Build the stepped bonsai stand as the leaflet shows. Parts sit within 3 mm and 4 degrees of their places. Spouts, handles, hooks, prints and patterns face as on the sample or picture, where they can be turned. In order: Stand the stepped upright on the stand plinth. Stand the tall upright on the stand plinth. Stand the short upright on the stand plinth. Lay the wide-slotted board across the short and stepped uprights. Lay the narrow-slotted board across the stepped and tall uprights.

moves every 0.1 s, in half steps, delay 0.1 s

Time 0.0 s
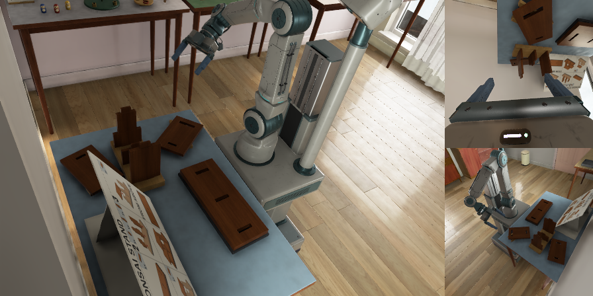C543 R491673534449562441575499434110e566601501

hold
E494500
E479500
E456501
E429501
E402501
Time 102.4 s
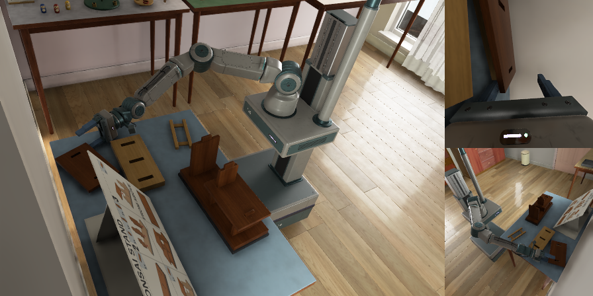C543 R410722472437515424491401488080e504687577

R491498505500512500500
R488498508500514500500
R487498513500514500500
R490498510500510500500
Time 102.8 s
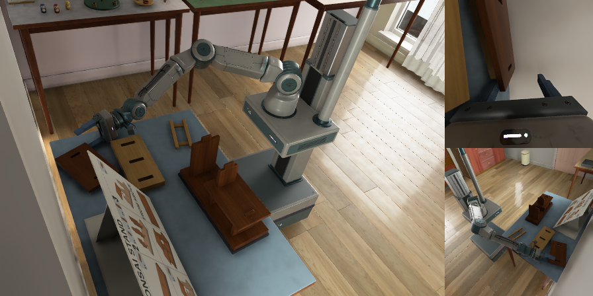C543 R408723472432515428490401489080e505680573

hold
R499500502
hold
hold
hold
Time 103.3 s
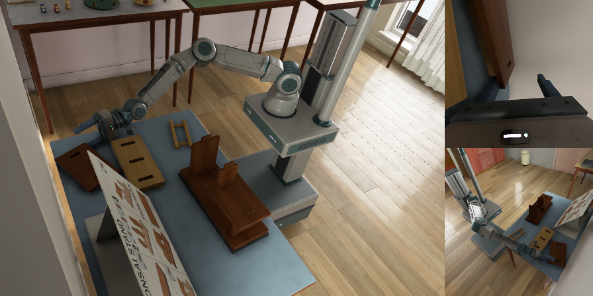C543 R407722474430515431489401489080e506677571

R498500496
R498502493
hold
hold
R500500500
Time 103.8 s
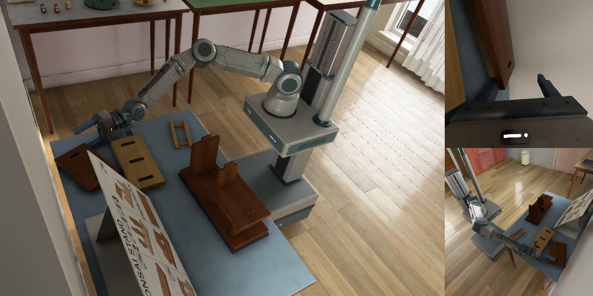C543 R407723473430515431489401489080e506678570

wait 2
R500500500500500500460
R500500500500500500460
R500500500499500502460
R500498500499500502460
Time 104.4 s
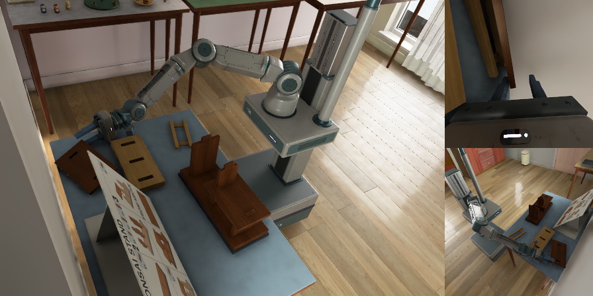C543 R407723473430515431489401489034e506678570

R500498500500500500466
R500496500
hold
hold
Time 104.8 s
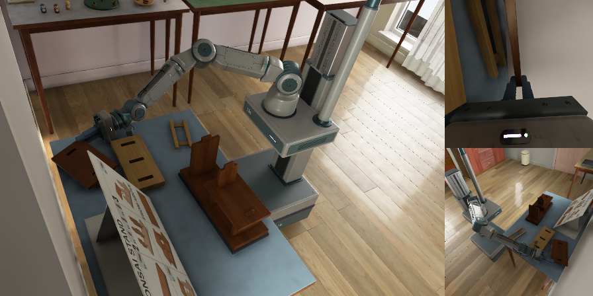C543 R407723473430515431490401488011e506678570

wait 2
R500494500497500500500
R500490500496500502500
R500478500493500505500
R502466501492500507500
